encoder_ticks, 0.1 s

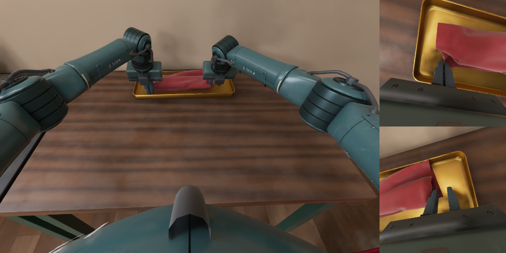R joints 77 9 -79 44 -124 62 38, 716 -100 22, 51 1 -86, 2 -100 1, 22. L joints 77 13 -74 44 -117 79 33, 672 151 18, 25 2 -97, 4 -100 -2, 2. Torso joints 330. Base. Head 0 48. Camera 107 0 436, 67 0 -74, 0 -100 0
2926,2146,1151,2551,633,2756,2486,22,2928,2191,1211,2551,718,2943,2419,2,330,0,0,2048,2048,2594

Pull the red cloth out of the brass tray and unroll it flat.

2922,2130,1150,2528,632,2747,2482,18,2925,2188,1210,2542,718,2938,2416,5,330,0,0,2048,2048,2594
